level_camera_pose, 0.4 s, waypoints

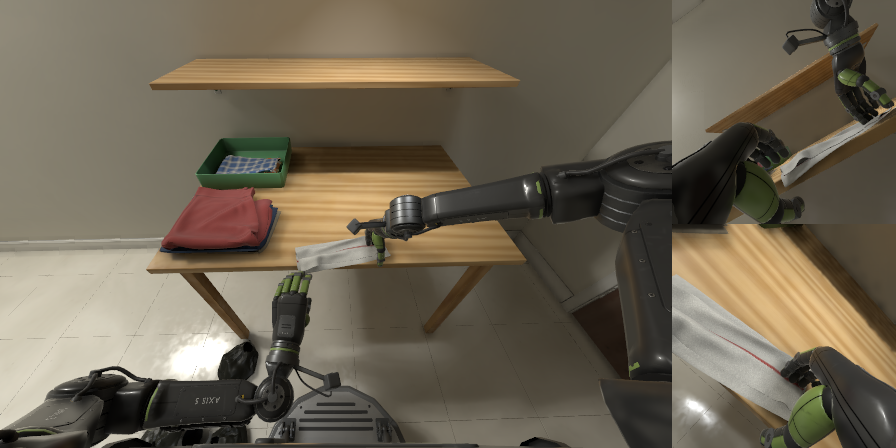R 110 511 387, 3 99 -15, -18 15 97, 68, tips 15 5 125, 21 88 126, 4 88 126, -13 88 121, -28 91 109. L -72 522 274, 13 53 84, 2 84 -54, 52, tips 15 -13 124, 21 -80 125, 4 -80 126, -13 -81 122, -28 -83 110. Base. Head 0 46. Camera 534, 0 72 70, 100 0 0
R528628347503599485482515597068t500500500i500500500m500500500r500500500l500500500 L482630319513553584502584446052t500500500i500500500m500500500r500500500l500500500 B500500500 E500500

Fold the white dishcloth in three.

R528628344502599485486515598068
